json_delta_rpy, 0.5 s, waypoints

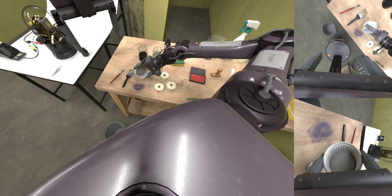R 512 -233 90, 46 62 -64, 35 54 77, 88. L 439 -64 393, 0 0 -100, 0 -100 0, 110. Camera 110 -36 579, 39 -24 -89, -52 -85 0

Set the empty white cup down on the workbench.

{"right": {"position": {"x": -35.8, "y": 43.0, "z": -3.3}, "rotation": {"roll": 8.6, "pitch": 31.2, "yaw": -11.0}, "grip": 0.71}, "left": {"position": {"x": -0.3, "y": 0.0, "z": 0.1}, "rotation": {"roll": -0.1, "pitch": -0.1, "yaw": 0.0}}}
